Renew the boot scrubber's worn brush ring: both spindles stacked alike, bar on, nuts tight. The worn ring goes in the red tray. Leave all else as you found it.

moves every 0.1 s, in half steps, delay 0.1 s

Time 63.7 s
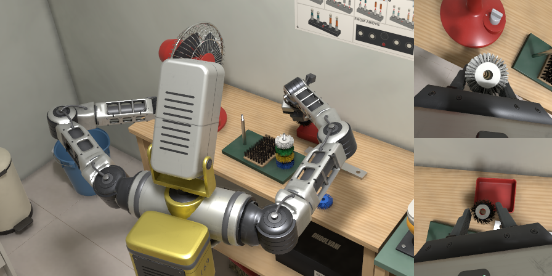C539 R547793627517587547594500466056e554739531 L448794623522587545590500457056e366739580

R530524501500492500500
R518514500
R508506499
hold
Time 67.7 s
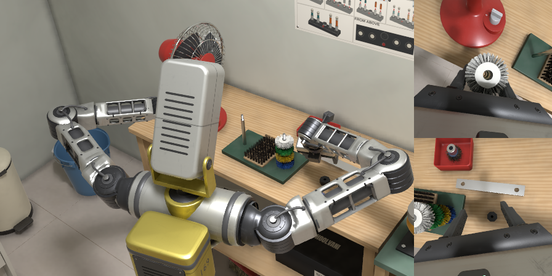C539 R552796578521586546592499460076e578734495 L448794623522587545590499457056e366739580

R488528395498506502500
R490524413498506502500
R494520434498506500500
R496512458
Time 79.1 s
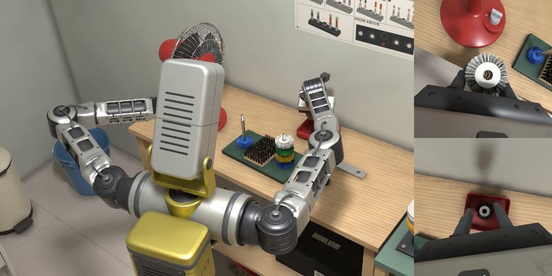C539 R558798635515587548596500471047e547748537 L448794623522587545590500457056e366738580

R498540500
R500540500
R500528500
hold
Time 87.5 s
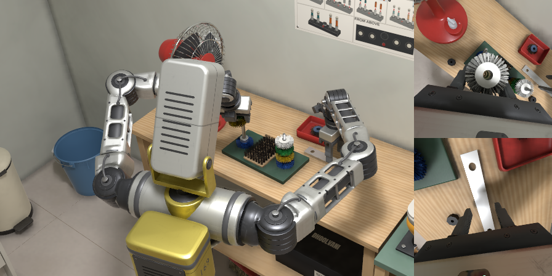C539 R564806594500600500569500572052e565747522 L491772610512586549597500476056e413720588

hold
hold
R500500500
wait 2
R500516500500498500500 L503500512
R500530498 L506500526
R500534500 L510502541
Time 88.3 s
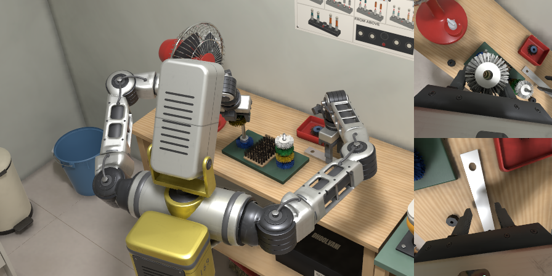C539 R564809594500600500569500573052e565748522 L491772611512586549597500476056e413720588

R500524500 L513500551
R500514500 L513502551
L510502545
L507508531
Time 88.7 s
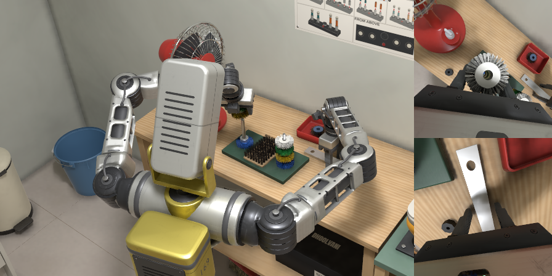C539 R564813594500600500569500573052e565750522 L494773622512587549597500476056e415723589

L506514520
L503522510
L500528504e502506502
L498532500
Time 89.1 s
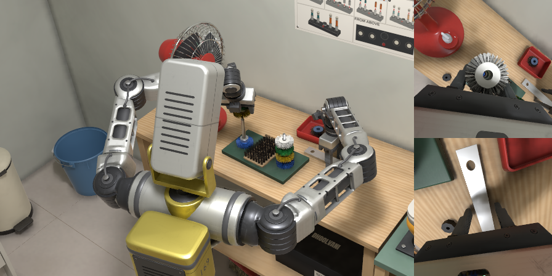C539 R564813594500600500569500573052e565750522 L495777626512586549597500476056e417725590

L500534498
L500536498
L500540500
L500550500
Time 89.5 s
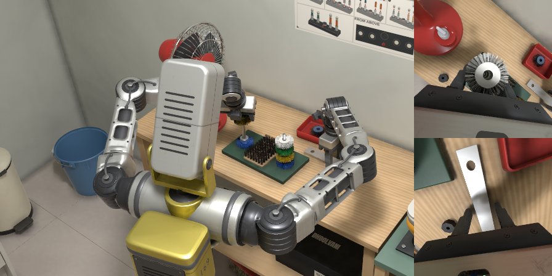C539 R564813594500600500569500573052e565750522 L495784625512586549597500476056e417728590

L500560500
L500558500
L500550500
L500536500
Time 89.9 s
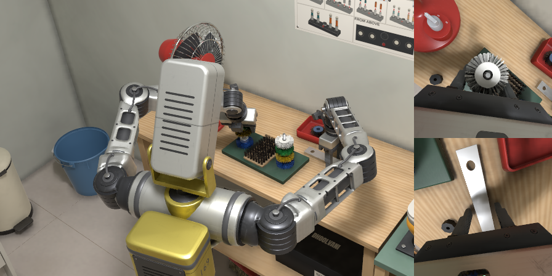C539 R564813594500600500569500573052e565750522 L495796626512586549597500476056e418733592

L498524500e502502500
Re498492502 Le502498500
R500500500500500500460 L500502500500500500512
R500500500500500500460
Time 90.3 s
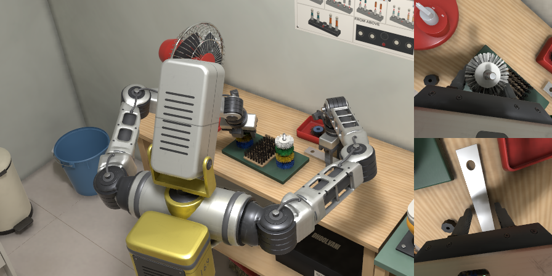C539 R564813594500600500569500573050e565750522 L495801625512586549597500476056e418735592

R500502498500500500465 L500500500
hold
hold
R500502500
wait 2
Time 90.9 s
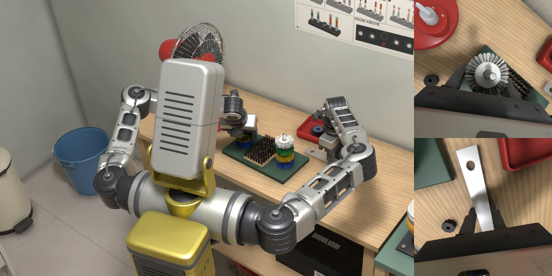C539 R564813594500600500569499573032e565749522 L495801625512586549597500476068e418736592

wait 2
R500492500 L497494486
R500478500 L493490473
R498442502 L490482461
R492412503 L487480451
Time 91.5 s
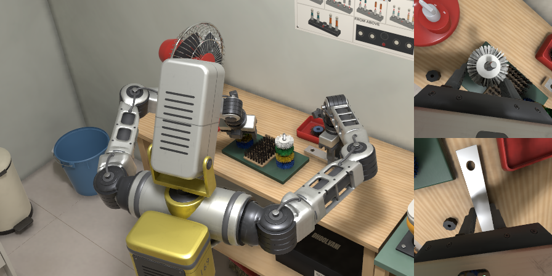C539 R564810594500600500569500573032e565748522 L494799622512586549597500476068e417735592

R471394509 L487478445
R447390515 L485480447498494498484
R428394521498500500500 L472484460491466489500e489482495
R418404524 L462486478484436479500
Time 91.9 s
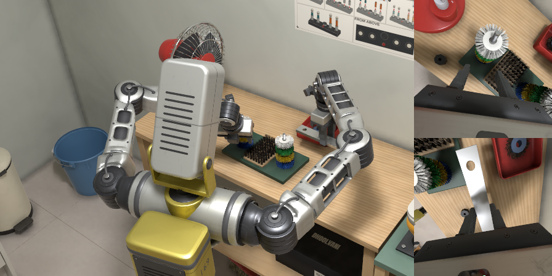C539 R558791595500600500569499573032e563739523 L491795612512587549597499478057e415731592

R402430527 L456494498479414472500
R389456533 L455502516477402468500
R379482536 L456506524475398466500
R379496534 L456506522475396466500e462514504
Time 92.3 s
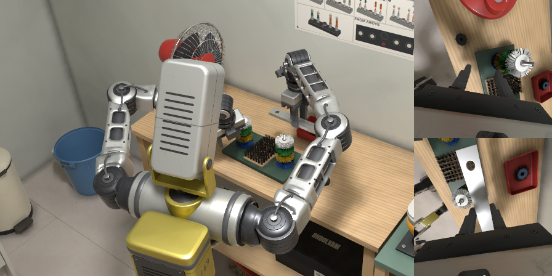C539 R535774602500600500569500573032e551731532 L481794611502592538587479545052e410732592

R394502528 L458504522477396466500e460514502
R414502524 L460506522479396468500e458516500
R439502518500500502500 L462514522479394472500e464518499
R461502512 L466520519480392478500e476516500
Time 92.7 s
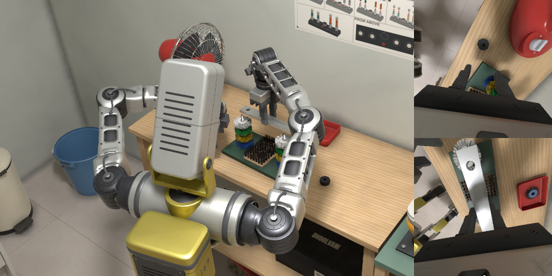C539 R513775608500600499569500573032e535731540 L472795616502597523524477594052e401735593

R484500505 L467528515481392486500e484518502
L469534513481392490500e492518503
L473536513481396494500e496518502
L477532512484408496500
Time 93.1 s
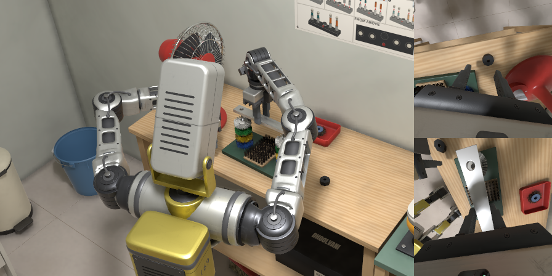C539 R510775609499600499569501573032e531732541 L465801619500600509446493584052e397739593

L485524507487432495500
L490514505492456497500
L496506502496478498500
hold
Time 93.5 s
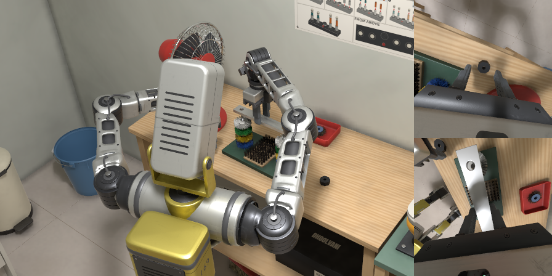C539 R510775609499600499569501573032e531732541 L462806621500600500415501552052e396742593

hold
hold
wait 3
R498504500 L498504500
R498510500502502498500 L496512500502500502500
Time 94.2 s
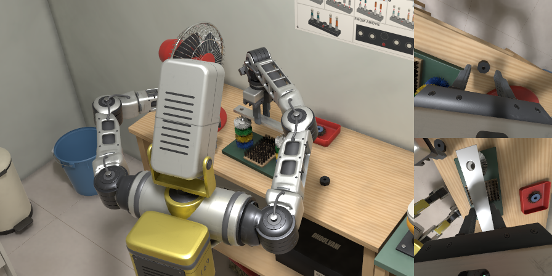C539 R510775609500600500569501573032e531732541 L462806621501600500414501551052e396743593

R498518500 L498524500
R500522500500500500500 L500530500
R500524500 L500526500
R500524500 L500520500
